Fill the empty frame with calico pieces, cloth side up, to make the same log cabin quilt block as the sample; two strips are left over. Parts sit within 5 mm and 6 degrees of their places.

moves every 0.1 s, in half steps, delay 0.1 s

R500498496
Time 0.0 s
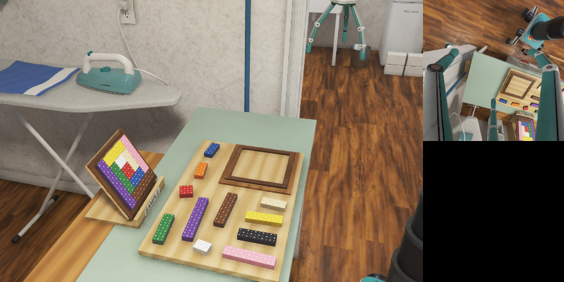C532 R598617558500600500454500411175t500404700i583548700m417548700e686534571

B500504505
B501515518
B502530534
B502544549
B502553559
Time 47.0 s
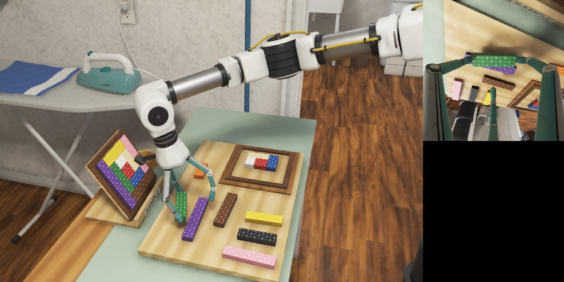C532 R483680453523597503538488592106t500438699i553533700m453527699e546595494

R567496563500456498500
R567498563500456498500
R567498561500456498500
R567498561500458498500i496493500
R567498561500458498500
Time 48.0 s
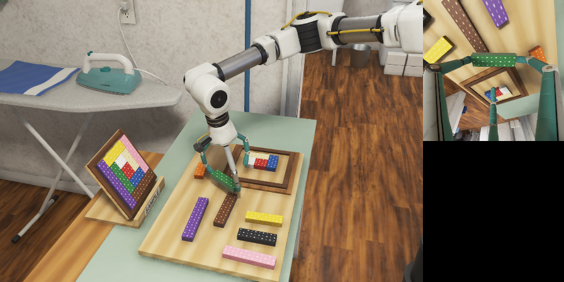C532 R512680483516597517472488595106t500438699i554532700m453527699e572589524

R567496561500458498500
R567498561500458498500
R565502561500458500500
R563504558500460500500
R553508547500468498500
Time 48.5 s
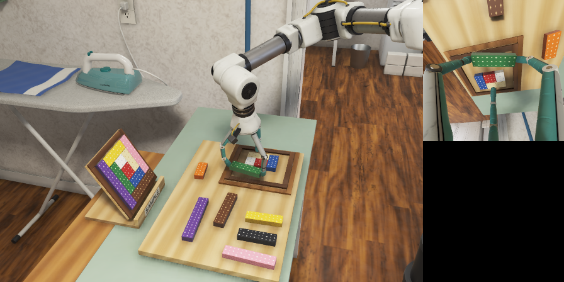C532 R526681498510597521442488581106t500438699i554532700m453527699e589584535

R538508533500476498500
R520506517
R509502505500494500500
hold
R502498498
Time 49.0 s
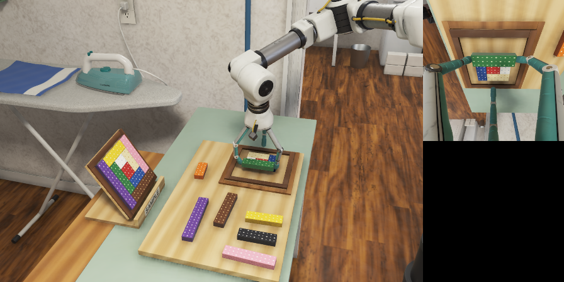C532 R532682504508597522431489572106t500438699i554532700m453527699e595583537

hold
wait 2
R502504498
R504512497
R504518497
R502518498
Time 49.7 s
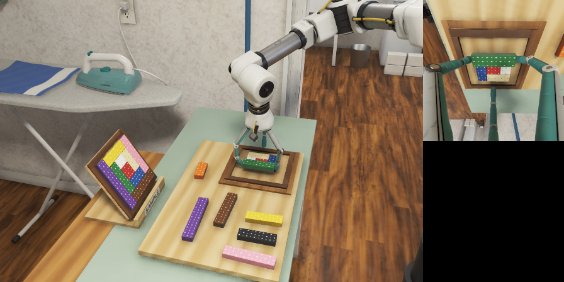C532 R533684504508597522431489572106t500438699i554532700m453527699e595583537

R502518500
R502516500
R504512500
R502508500
hold
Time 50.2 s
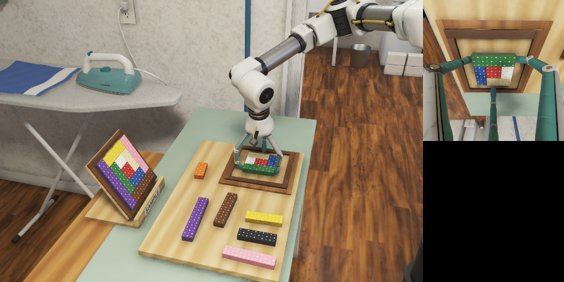C532 R533688505508597522431489572106t500438699i554532700m453527699e595585537

R502500498
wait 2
Rt500502500i497497500
Rt500499500i499500500
Ri501500500m499501500
Rt500498500i502500500m498501500
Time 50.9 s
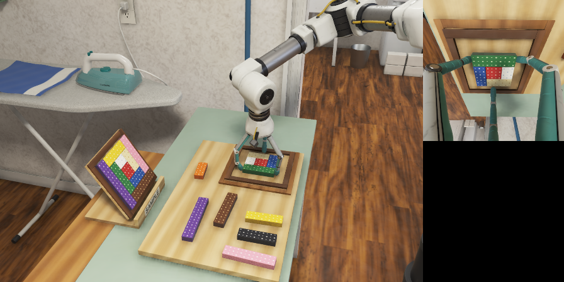C532 R533689505507597522431489572107t500437699i554533699m453527699e595585537

Rt500498500i502501500m497502500
Rt500497500i503501500m497502500
Rt500494500i506503500m490506500
Rt500496500i506503500m490506500
Ri506502500
Ri505501500
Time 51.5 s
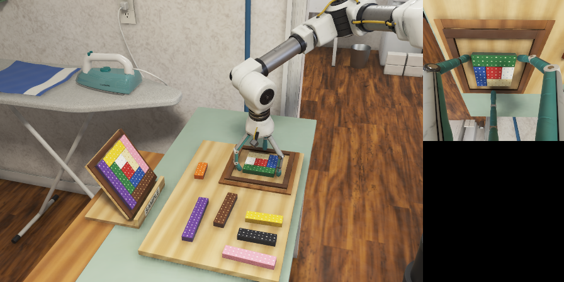C532 R533689505507597522431489572125t500431699i561536700m441534700e595585537

hold
Ri504501500
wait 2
R500494498i504500499
R500488498
R501478494i501500500
R501468488i496499500
R502466470500498500500i494498500
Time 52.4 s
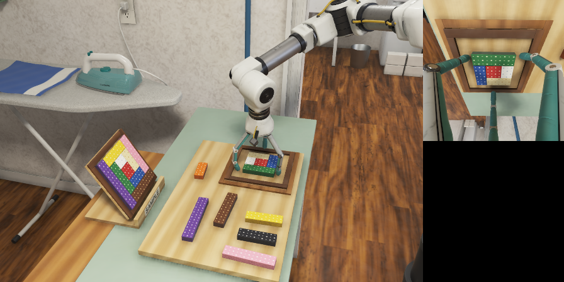C532 R533686504507597522431489572129t500431699i565537699m441534700e595584537

R501468446
R498476419500498500500
R497484399500498500500
R498492391500496500500e436516468
R498496387e432520463
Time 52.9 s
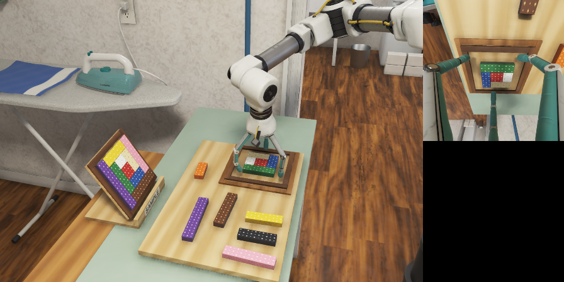C532 R532681489507597522430489570125t500431699i560535699m441534700e586586533

R496498385500496500500
R498502385
R498506387500498500500
R499512395500498500500
R499516413
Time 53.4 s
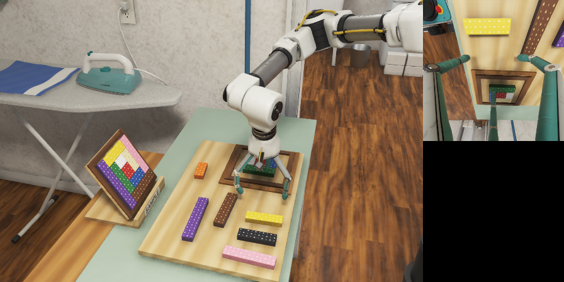C532 R531682467506597523428489569125t500431699i560535699m441534700e572591523

R500516437500498500500
R501512464
R502508482
hold
hold
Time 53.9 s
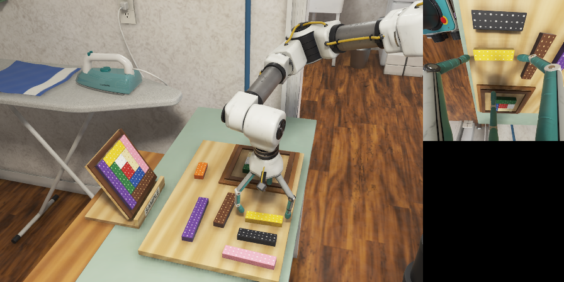C532 R531685454506597523428489568125t500431699i560535699m441534700e564596515

hold
R500506496
R500512496
R500520496
R500522496t500503500i496498500m502499500
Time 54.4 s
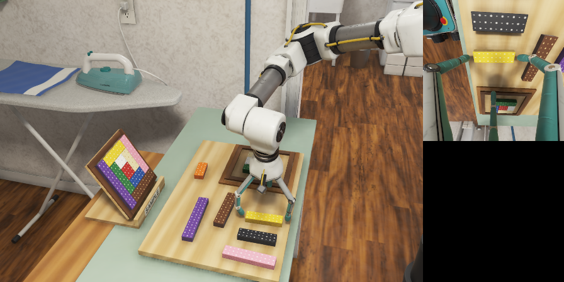C532 R531687453506597522427489568125t500431699i560535699m441534700e564597515

R500518498t500509500i494497500m507496500
R500510498t500506500i494497500m504497500
R502504498t500505500i495497500m504497500
Ri497497501m502499500
R502500498t500506500i494495501m506497500
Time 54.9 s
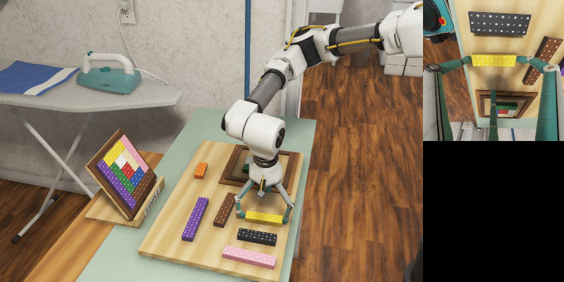C532 R531690453506597522427489568112t500438699i555533699m447530699e564599514

Rt500505500
Rt500506500i493494500m504498500
Rm502499500
hold
hold
R500500500
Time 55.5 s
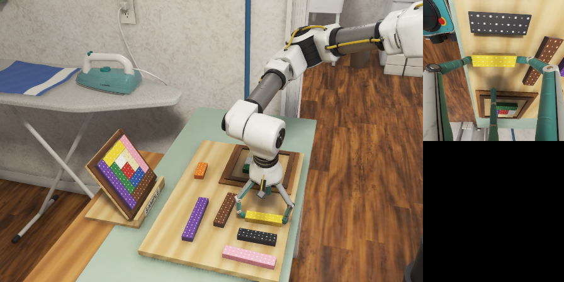C532 R531691453506597522427489568106t500439699i553533699m452527699e564599514

hold
hold
Ri495493500
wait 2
R502494498
R502488498
R502476498
R500466502500504502500
R499460510500512502500i496492500
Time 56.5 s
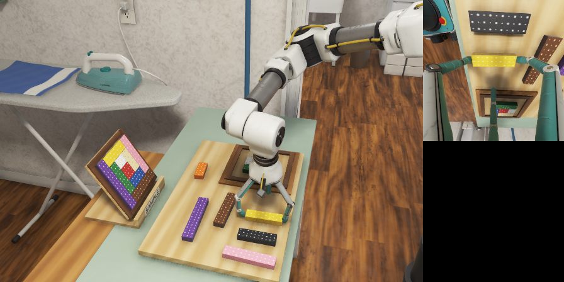C532 R531688453506597522428489568106t500439699i554533699m452527699e564597515

R497460522502520500500
R496464534502530498500
R495472544500536498500
R494480550500540500500
R494490552500542500500
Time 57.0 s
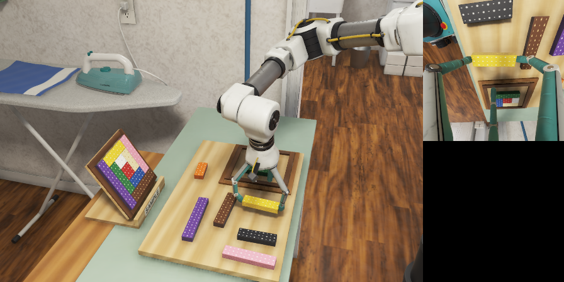C532 R530681460511597521443489581107t500439699i555532699m452527699e569594520

R494494552500542500500
R494498552500544500500
R494498552500542500500
R494498550502542500500
R494496552502542500500
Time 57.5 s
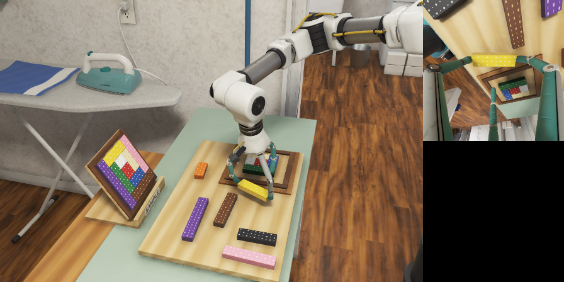C532 R529680472517597516473489596107t500439699i555532699m452527699e575592525

R494498550500542502500
R494498552500544502500
R496498552500542500500
R495498554500542500500
R496498552500542500500
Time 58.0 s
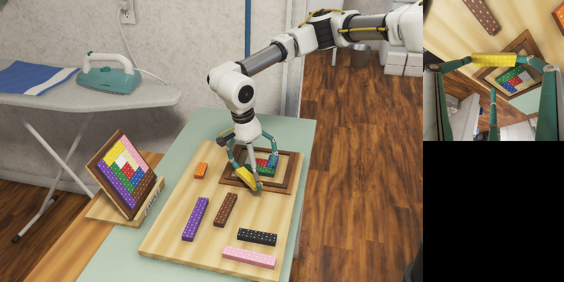C532 R527680484521597510506489599107t500439699i555532699m452527699e582591529

R494496552502544502500
R496496550502542500500
R496496552500542500500
R496498552500542500500i494494501
R496498552500542502500
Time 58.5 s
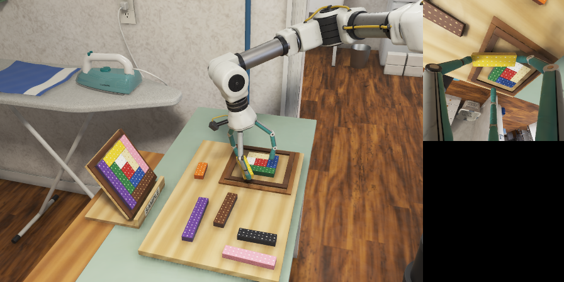C532 R526680495523597502538489592107t500439699i555532699m452527699e587589533

R496500552500542502500
R496502550500542500500
R496504548502540500500
R497506538502532500500
R498508528502522500500
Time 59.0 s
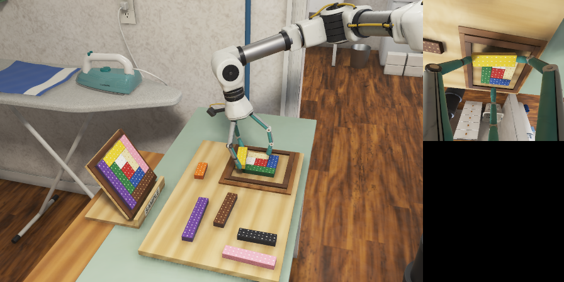C532 R524681507523597495566489575107t500439699i555532699m452527699e591589534

R500506514500512500500
R500504504500506500500
hold
hold
R502496498
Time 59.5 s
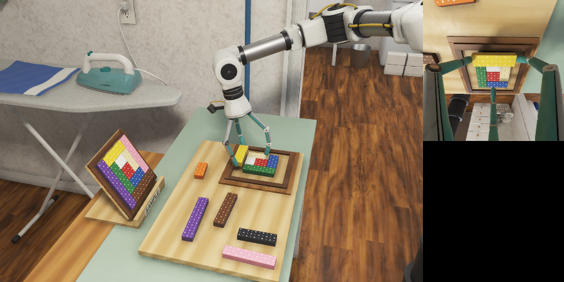C532 R524683510522597493571489569107t500439699i555532699m452527699e592589534

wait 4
R502496496
hold
hold
hold
R500500496
R499506496500502500500
R501510494
R502512496
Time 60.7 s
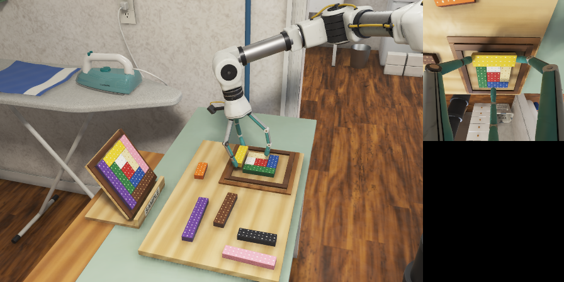C532 R524684509522597493572489569107t500439699i555532699m452527699e592589534

R504510497
R506508497
R506508497
R504510497
R502510496
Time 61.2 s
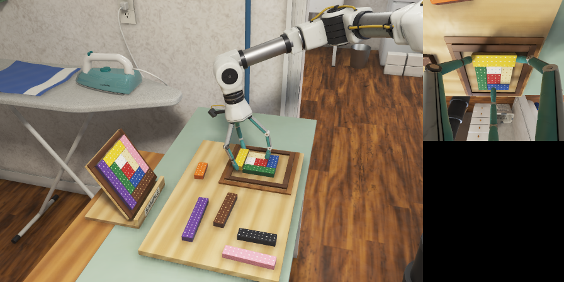C532 R524686509522597493572489569107t500439699i555532699m452527699e592590534

R500510496
hold
hold
R502498500
hold
hold
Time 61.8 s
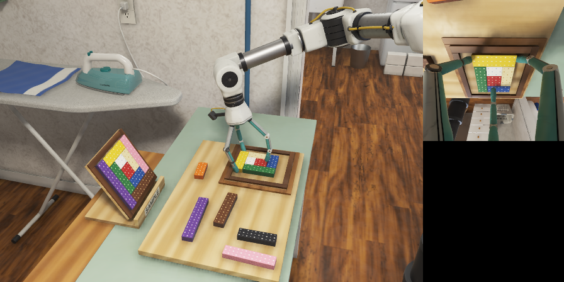C532 R524688509522597493572489569107t500439699i555532699m452527699e591591534

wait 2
Rt500503500i497497500
Rt500501500i500500501
Rt500499500i501500500m499501500
Rt500498500i502500500m498501500
Rt500497500i502500500m497502500
Rt500497500i502501500m497502500
Rt500494500i506503500m490506500
Ri504502500
Ri501500500
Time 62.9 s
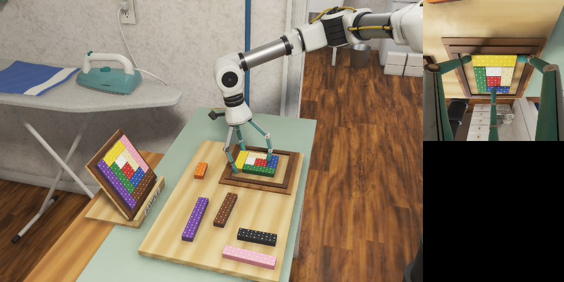C532 R524689509522597493572489569118t500434699i559535700m447531700e591591534

hold
Rt500500501
Ri499499500
Rt500501500
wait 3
R502492496t500494500i504502500m495503500
R502486496t500489500i509505500m490506500
R501476494t500485500i513508500m487508500
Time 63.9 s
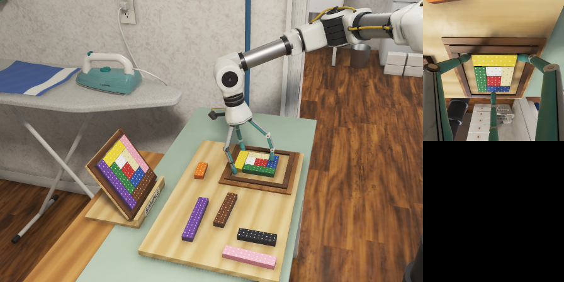C532 R524688509522597493572489569136t500425699i564537700m436537700e592591534

R501470488t500488500i511506500m490506500
R500466468504506502500m494503500
R501466444505510505500e496488501
R499474415507514507500
R497482395509518509500
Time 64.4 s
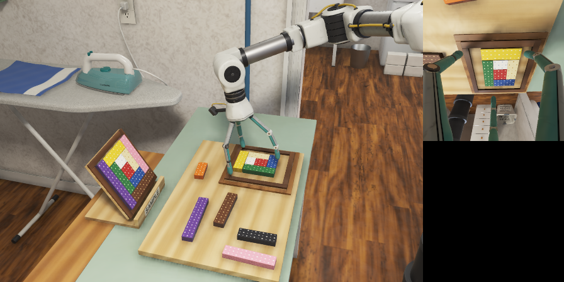C532 R524682503520598494575489566160t500413699i575543700m425543700e592589534

R497492381509520509500
R497494377511522509500
R497496377511522507500
R497496377511522507500
R497496377511522507500
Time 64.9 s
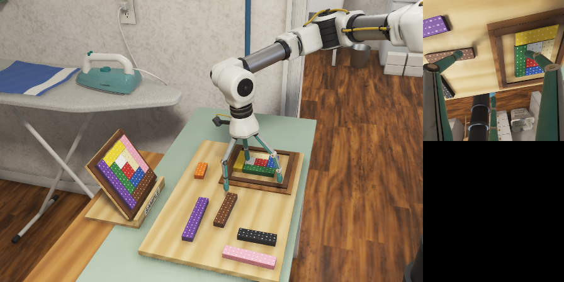C532 R523681477513599500585489552160t500413699i575543700m425543700e584592530

R497496377511522507500
R497498377513520508500
R495498376513520506500e424524432
R495500376513520506500e421522424
R495500376513522506500
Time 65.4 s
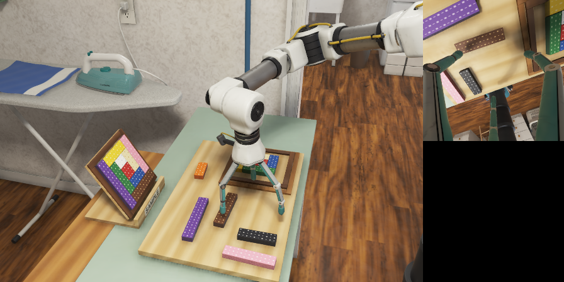C532 R521681450508599508593490536160t500413699i575543700m425543700e568598518

R497508379513522506500
R496510387511520505500
R498514407510516503500
R500516434508510503500
R501514462504506502500
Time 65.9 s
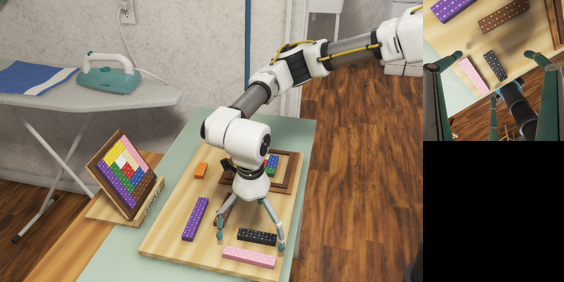C532 R520683425506598516598490520160t500413699i575543700m425543700e551605494

R502510482
hold
R502500498500500500500
hold
hold
R500506498
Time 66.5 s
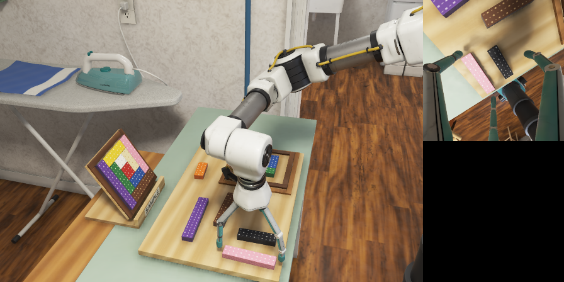C532 R520685423506598517598491519160t500413699i575543700m425543700e550606492

R500512498
R500520498
R500522498t500503500i498499500m502499500
R500518498t500509500i493496500m507496500
R500512498t500502500i499499500m501499500
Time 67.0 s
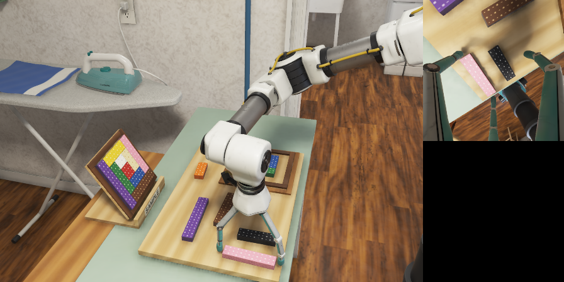C532 R520689423506598517598491519153t500418699i572541700m428542700e551608491

Rt500505501i494497501m506497501
Rm506497501
Rt500505501i494497501m507496501
Rm504496501
Rt500505500i498499500m503495501
hold
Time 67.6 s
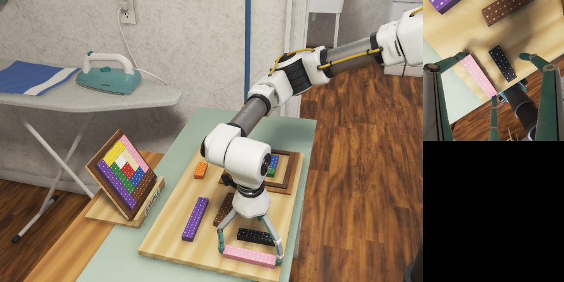C532 R520690423506598517598491519143t500421700i565538701m431541700e551608491

R502494498m503494501
R502486498
R502476500
R503466508
R506460529
R509460554
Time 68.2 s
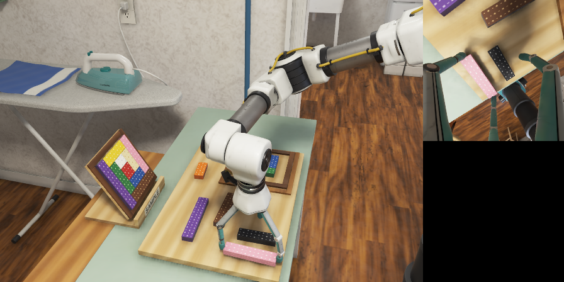C532 R520687423506598517598491519143t500421699i564537701m431541700e551607492

R516464581
R519470603
R522480616
R522490618
R522496618500498498500
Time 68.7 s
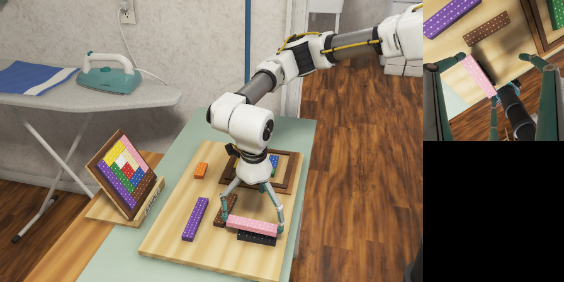C532 R523680442506598517598491519143t500421699i564537701m431541700e560601508

R521496620
R521496620
R521496620
R522498618
R522498618502498500500
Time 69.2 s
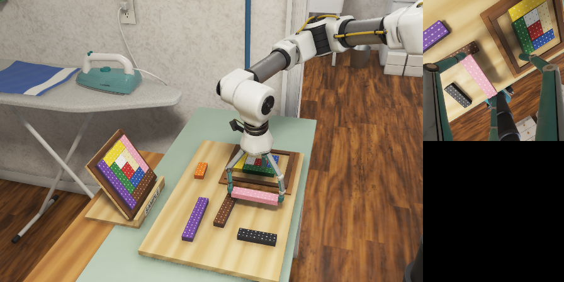C532 R527679472506598516598491520143t500421699i564537701m431541700e581592529

R521498620
R521498620
R521496620
R522496618500498500500
R521498620
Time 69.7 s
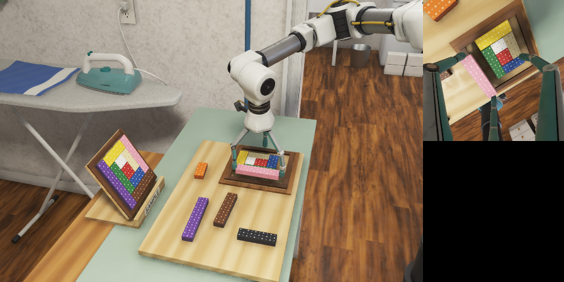C532 R532680500506598517597491521143t500421699i564537701m431541700e599585538

R523500620
R522502618
R521504609
R517506587
R512506564502498502500
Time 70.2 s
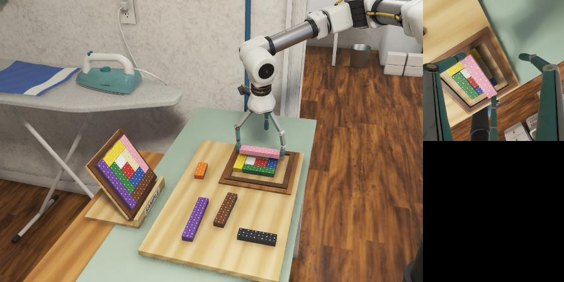C532 R536681526506598517597490522143t500421699i564537701m431541700e612579542

R506504533
R504502515
R502502502500500500500
R502500498
hold
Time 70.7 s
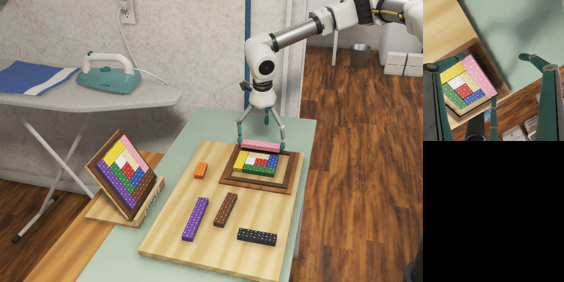C532 R537682533505598517597491522143t500421699i564537701m431541700e614578542

hold
R505502495
R505508495
R505512495
R501512494
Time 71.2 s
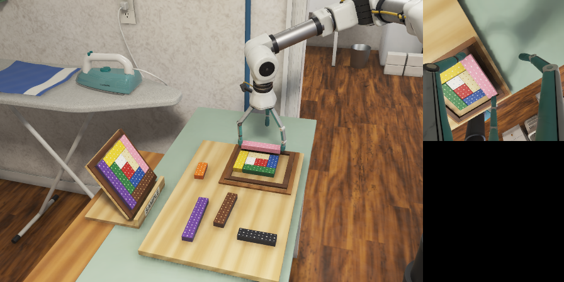C532 R538684533506598517597491522143t500421699i564537701m431541700e614579542

R501510494
R499508492
R501508494
R500508496
R500508498
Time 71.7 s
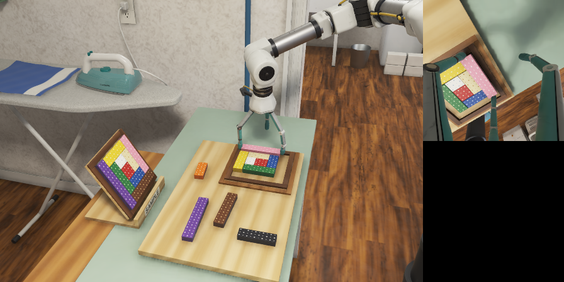C532 R537686532505598517597491522143t500421699i564537701m431541700e613580542

R500508498
hold
hold
hold
Rt500502501m502497501
